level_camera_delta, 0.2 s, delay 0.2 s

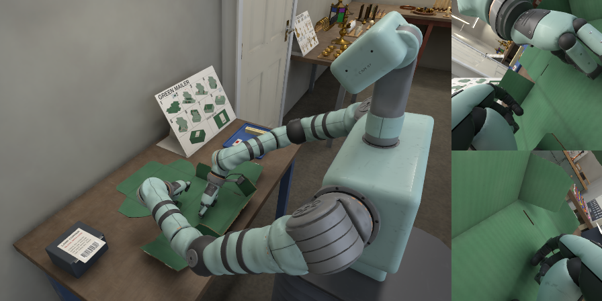R -65 803 739, -12 99 6, -52 -1 -85, 32, tips 13 9 91, 13 70 92, 5 37 62. L -159 767 776, -1 95 31, -54 25 -80, 30, tips 13 -10 91, 13 -69 91, 6 -37 63. Base. Camera 804, 0 58 81, 100 0 0

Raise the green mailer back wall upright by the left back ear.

R501509501501500499499t501501500i500499502m500500500 L474448459499500501501t500501500i500500500m500500499 B500500500
